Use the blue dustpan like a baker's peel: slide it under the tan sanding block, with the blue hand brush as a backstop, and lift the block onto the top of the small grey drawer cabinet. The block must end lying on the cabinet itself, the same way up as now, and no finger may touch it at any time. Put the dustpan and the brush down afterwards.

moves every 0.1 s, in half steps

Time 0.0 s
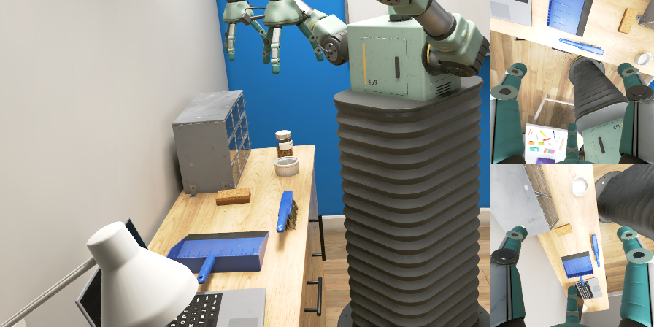C520 R491563683500600500559500420142t500418647i571541647m429541647e517517747 L520559594500600500440500580142t500582647i571459647m429459647e581517562

R504498500t500501500i499500500m501500500 L504498500t500499500i499501500m501501500
Rt500509500i492496500m508496500 L510508497500496500500t500491500i492505500m508505500
Rt500512500i490494500m510494500 L521526493500490500500t500488500i490506500m510506500
Rt500511500i491494500m509494500 L533550486500482500500t500489500i490505500m510505500
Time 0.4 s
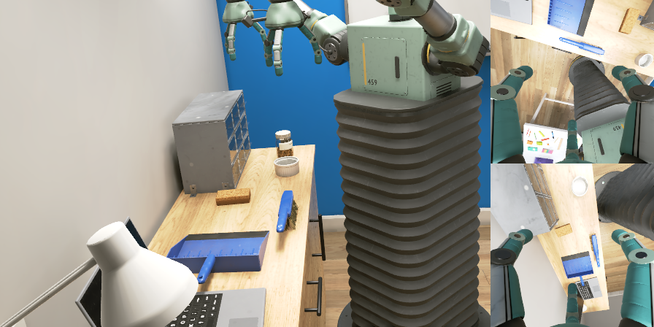C520 R491563683500600500559500420127t500428647i562536647m438536647e517517747 L521561593500600500438500578128t500572647i562464647m438464647e581518561

R504496498t500508499i497498499m503498499 L545572481500474500500t500492500i497502500m503502500
Rt500505500i497498500m503498500 L554590476500468500500i496502500m504502500
Rt500498500i499499500m501499500 L562602472500464500500t500503501i496503501m504503501
Rt500502501i488493501m512493501 L566610473500460500500t500494502i483510501m517510501
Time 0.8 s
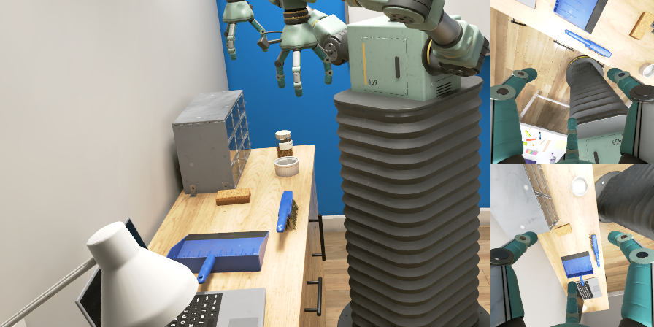C520 R491563683500600500559500420119t500432647i559534647m441534647e517517747 L529576589500600500425500567118t500569648i557467647m443467647e584526550

Rt500499500i498499500m502499500 L568614473500460500500t500499499i499501499m501501499
Rt500506501i492496501m508496501 L568614473500458500500t500493500i492504500m507504500
Rt500501499i504502499m496502499 L568614473502458500500t500501498i507496499m493496499
Ri503502499m497502499 L568614471502458500500
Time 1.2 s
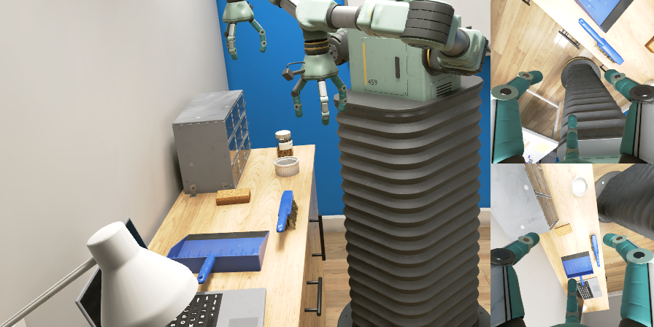C520 R491563683500600500559500420109t500436647i554531647m446531647e517517747 L539594585500600500412500548108t500564647i553470647m447470647e590539539

Rt500498499 L568614471500460500500
L566612473500460500500
L566608475500460500500e541592457
L560600476500464500500e541586463
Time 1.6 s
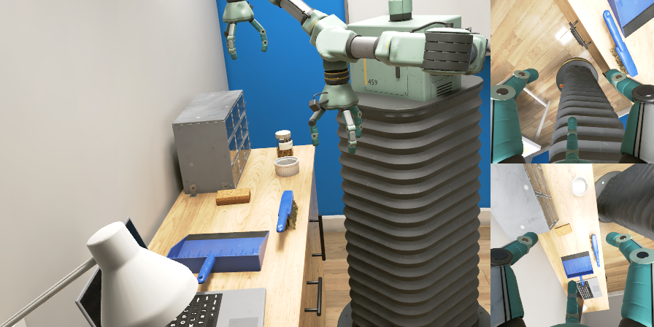C520 R491563683500600500559500420115t500434646i556533646m444533646e517517747 L549612580500600500404500527114t500565646i556468647m443468647e597552530

L552586480500468500500e538570471
L539562485500478500500e530550480
Le517530489
L512514497
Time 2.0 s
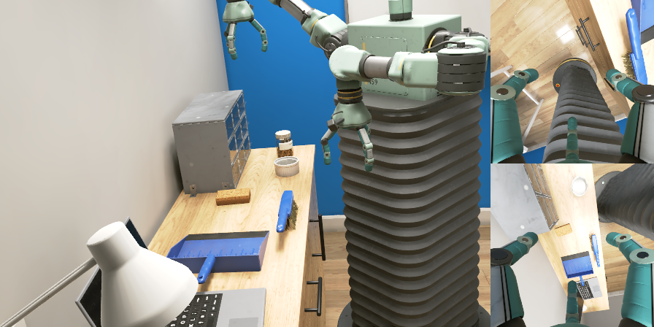C520 R491563683500600500559500419115t500434646i556533646m444533646e517517747 L554622578500600500401500516115t500565646i557468647m443468647e602562526

L506504498500498500500
hold
L502498500
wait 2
L504496500
R506494500 L504494500
